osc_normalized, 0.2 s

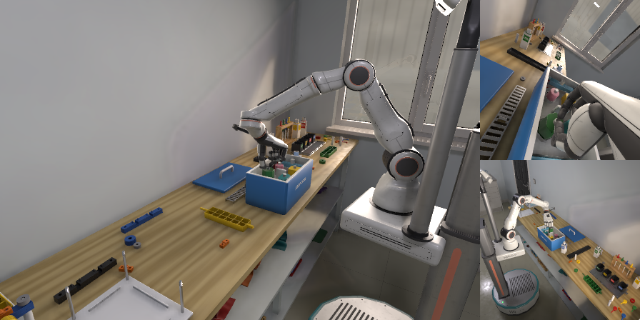R 567 119 157, 0 -7 -100, -9 -99 7, 0, tips 25 52 155, 27 80 157, 10 64 89, -15 61 80, -31 59 72. Base. Camera -180 1150 666, 63 -70 -35, -74 -67 2

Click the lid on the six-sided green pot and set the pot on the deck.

[0.004, 0.001, -0.028, 0.000, 0.000, 0.000, 1.00, 0.006, 0.000, 0.001, 0.000, 0.000, 0.000, 0.000, 0.000, 0.000, 0.000, 0.000, 0.000, 0.000, 0.000, 0.000, 0.000, 0.000, 0.000]
